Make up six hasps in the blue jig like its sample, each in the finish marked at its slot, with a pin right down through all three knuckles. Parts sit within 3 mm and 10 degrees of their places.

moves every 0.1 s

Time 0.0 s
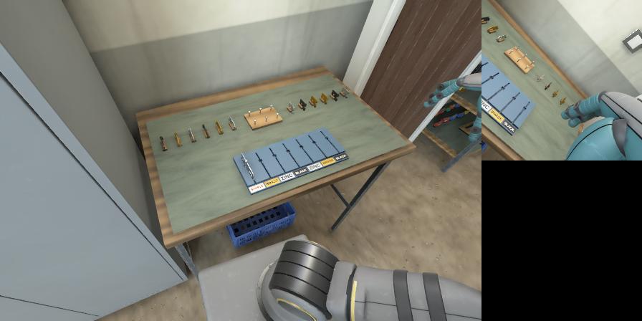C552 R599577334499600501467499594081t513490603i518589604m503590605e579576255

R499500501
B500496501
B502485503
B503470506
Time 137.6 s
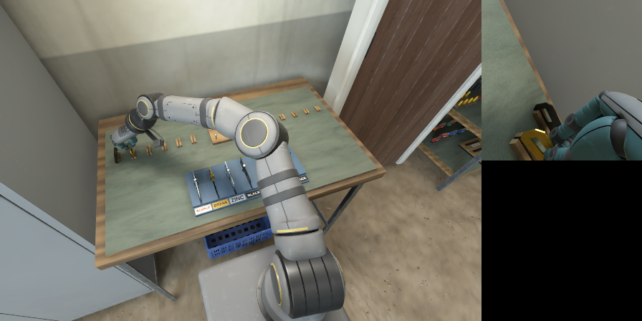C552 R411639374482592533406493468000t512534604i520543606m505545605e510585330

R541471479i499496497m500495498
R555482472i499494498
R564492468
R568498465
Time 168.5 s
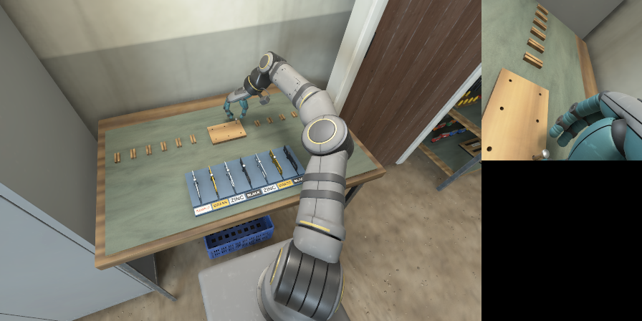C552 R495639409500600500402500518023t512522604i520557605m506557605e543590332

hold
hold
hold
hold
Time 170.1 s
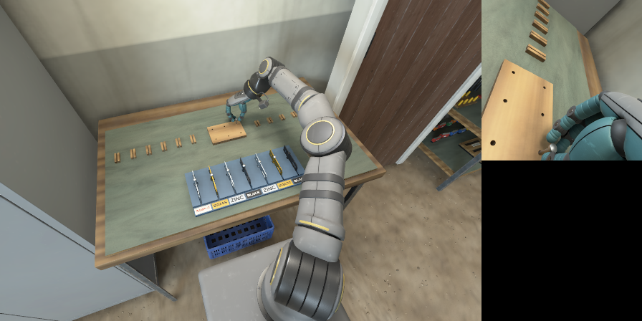C552 R495643409500600500402500519007t513529604i520549605m505547606e543592332

Ri500496500m500495500
Rt500504500i500495500m500495500
Rt500499500i500498500m500498499
R500498500t500501499i500500499m500500499
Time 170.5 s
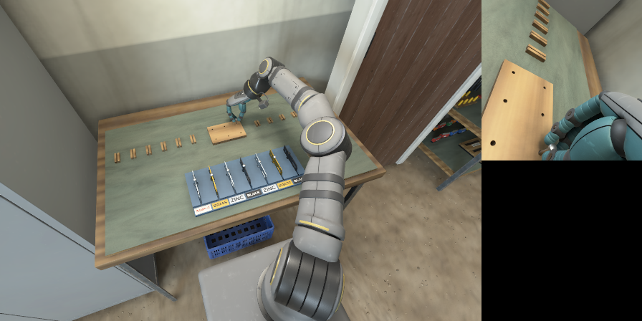C552 R495643409500600500402500519003t513530605i520547606m505543605e543592332

R500492500
R501484499t500503500i500499500m500499500
R504471496500499500500m500499500
R509462491500497500500e506486493
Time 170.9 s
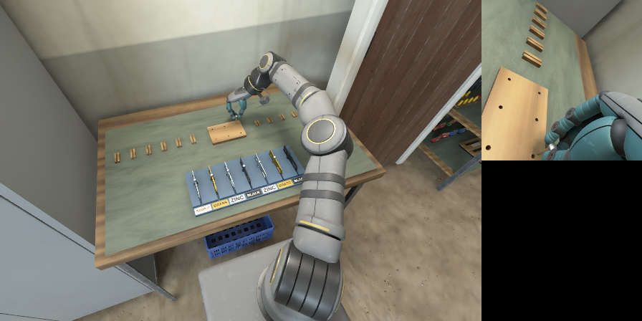C552 R496637409500600500402500518002t512530605i521547606m505543605e543590332

R521465480500493500500
R533475468500488500500t501502499
R542486459500485500500
R546493454500483500500
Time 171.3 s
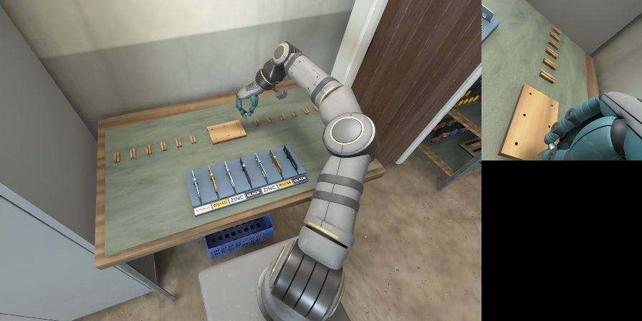C552 R506629399500600500400500506002t513531605i521547606m505543605e551584326

R548497452500483500500
R548499451499482500500
R549499451499482500500e536492466
R548500451499482500500e533495466
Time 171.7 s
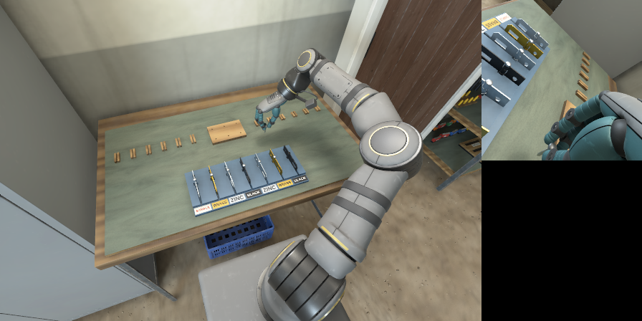C552 R521629384500600501401500487002t513531604i521547606m505543605e564579315

R546500453500483500500
R542500457499485500500
R534500466499487500500
R525500475499490500500
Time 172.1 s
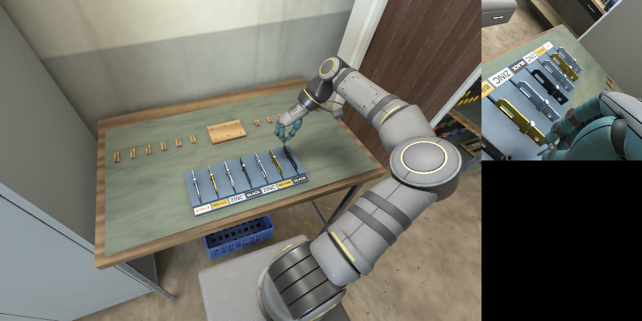C552 R532629372500600501404500473002t513531604i521547606m505543605e572578305

R515500485
hold
hold
hold
hold
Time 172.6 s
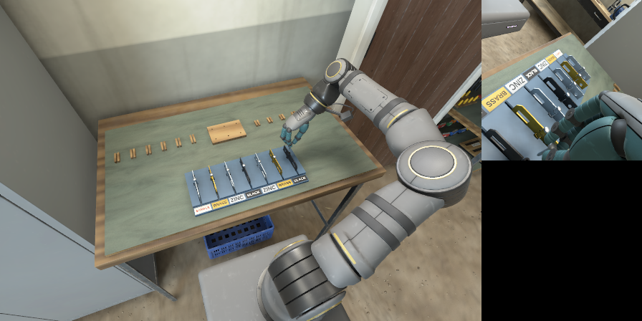C552 R536629368500600500405500468002t513531604i521547606m505543605e574577302

hold
hold
hold
R499500501
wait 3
R501506501497500494500
R501511503495500489500
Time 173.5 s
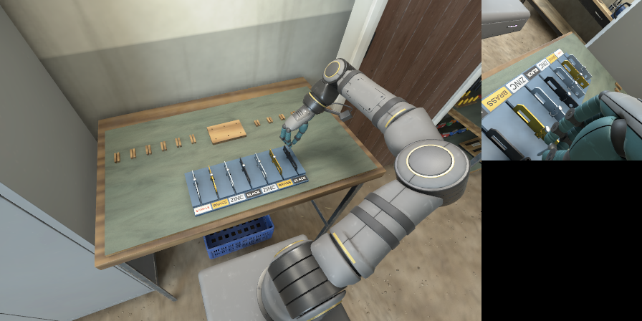C552 R536630368503600499405502468002t513531604i521547606m505543605e573577303

R500512503495500489500
R498510503
R497508501
R497507501
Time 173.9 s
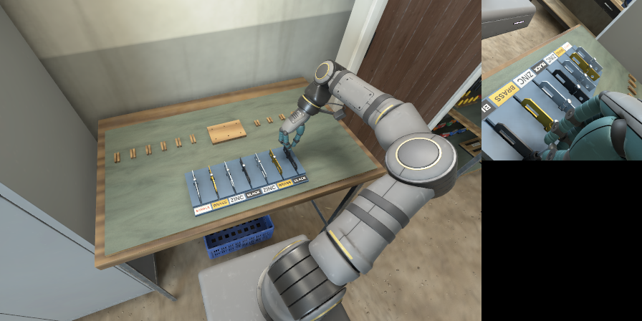C552 R536633368511599495406509468002t513531604i521547606m505543605e571577306

R498507500
R500507500
R500509500
R501512500
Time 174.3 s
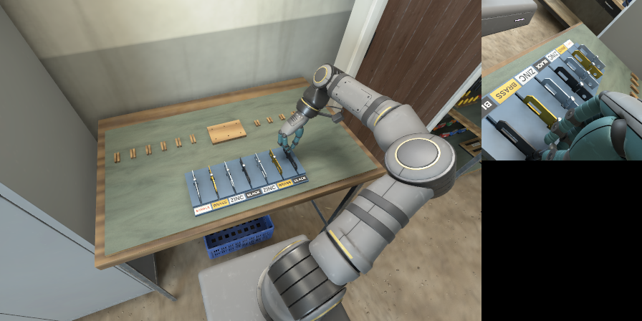C552 R536636368511599495406509468002t513531604i521547606m505543605e571577306

R500514500
R500514500
R500510500
hold
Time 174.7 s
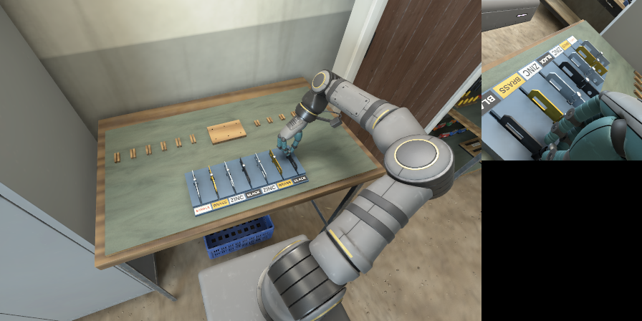C552 R536639368511599495406509468002t513530605i520547606m505542604e571579307

hold
hold
Rt500502500
hold
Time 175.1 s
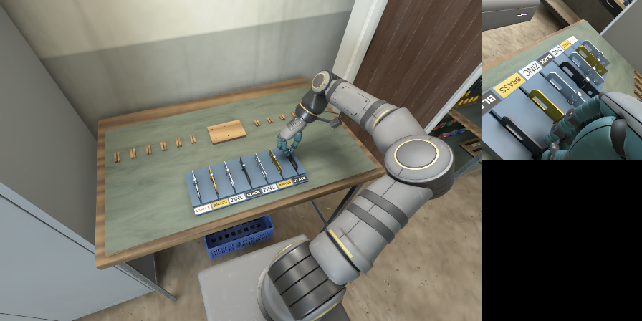C552 R536640369511599495406509468001t513530605i520546606m505541604e572579307

Rt500501500i500502500m500503502
Rt500493500i500509500m501511502
R500501501t500486500i500517500m501519502
R500499501t500483500i500518500m500521501
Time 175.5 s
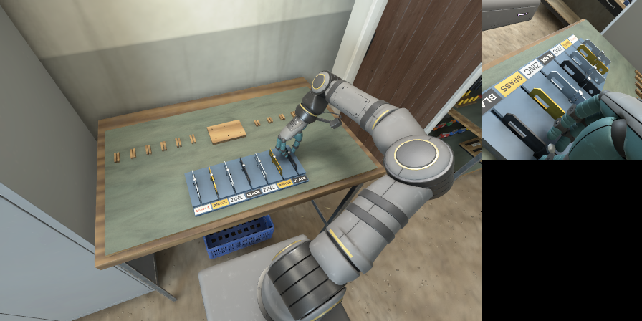C552 R536640368511599495406509468014t513525605i520553606m506550606e572579307

R499494500
R500489500
R499480502500500501500
R497470505501500503500
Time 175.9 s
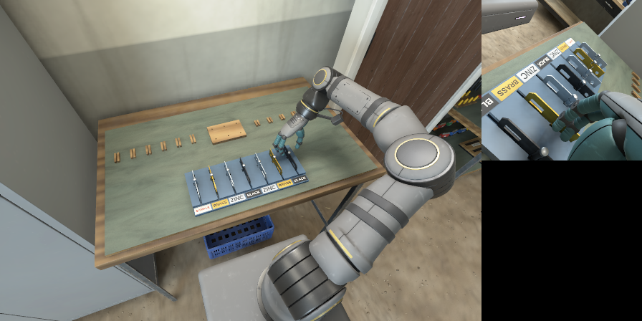C552 R536636369510599495406508468040t513513605i520566605m505565606e571578307

R493463510502500505500
R489461515503500507500
R488465517503500507500
R489472515503500507500
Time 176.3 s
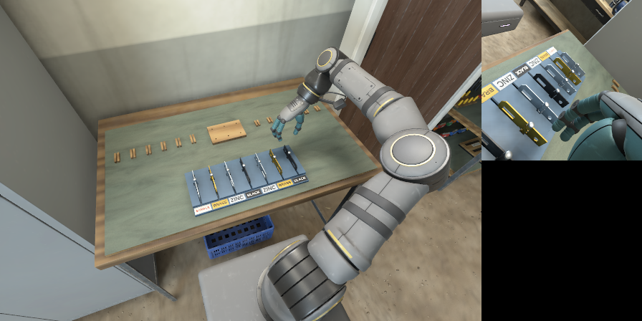C552 R533624373503600498405503468040t513513605i520566605m505565606e569576308

R492481511
hold
hold
hold
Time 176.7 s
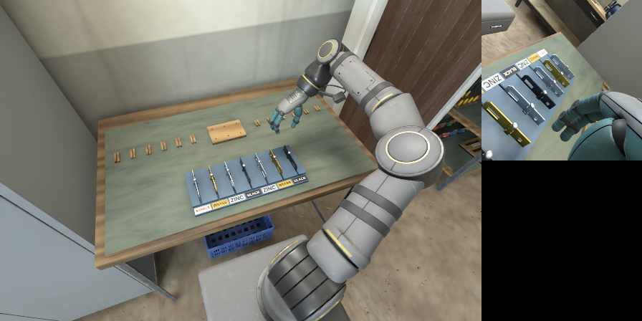C552 R531621375500600500405500468040t513513605i520566605m505565606e568577310

hold
hold
hold
hold
